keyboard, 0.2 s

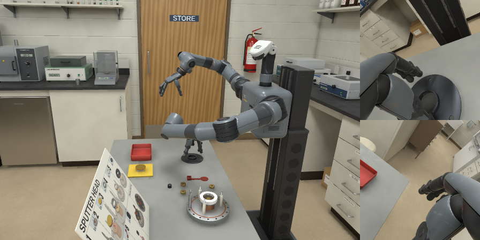R -47 391 1619, -1 100 1, -99 0 -10, 96, tips 17 -13 122, 29 106 123, 6 107 125, -18 107 121. L 76 641 1328, 1 100 1, -83 1 -56, 91, tips 17 6 123, 28 -100 125, 6 -102 125, -13 -40 67. Base. Camera 681, 1 33 95, 100 -2 0

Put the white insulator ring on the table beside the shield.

L> d2 r10 s31 e6 x6 thumb 0 2 1 index 0 -2 0 middle 0 -2 -1
